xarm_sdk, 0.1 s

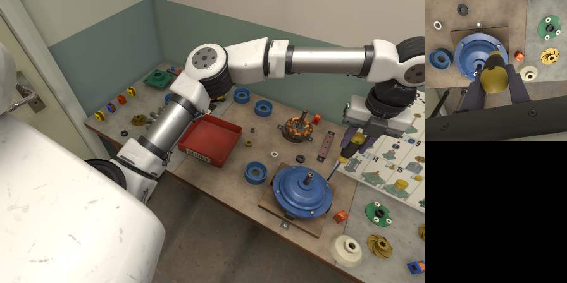R 681 -364 1046, -1 1 -100, 15 -99 -1, 30. Base. Camera 199 -266 1499, 54 34 -77, 53 -85 -1
arm.set_servo_cartesian([681.1, -364.3, 1046.1, -179.4, 0.4, 8.4])
arm.set_gripper_position(231)
base.move(0.0, 0.0, 0.0)

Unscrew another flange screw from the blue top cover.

arm.set_servo_cartesian([691.5, -353.2, 1046.1, -179.4, 0.4, -20.1])
arm.set_gripper_position(157)
base.move(0.1, 0.2, 0.0)
